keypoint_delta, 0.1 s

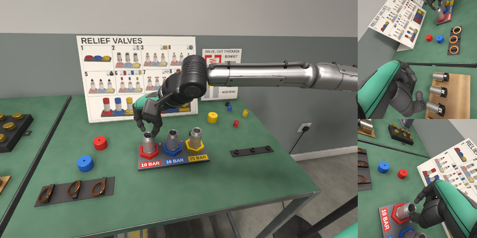R -67 328 349, -4 100 3, -83 -5 55, 10, tips 15 29 124, 16 64 126, 7 44 71, -10 41 64, -22 39 58. L -503 279 199, 0 100 0, -62 0 -79, 13, tips 17 -27 107, 17 -67 108, 6 -43 74, -10 -41 66, -22 -40 59. Base. Head -22 31. Camera 431, 4 63 78, 100 -6 0

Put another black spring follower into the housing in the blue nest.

R502498501504500498496499503t500499500i500501499m500500502r500500502l500500502 Li500500500m500500499r500500500l500500500 B500500500 E501500
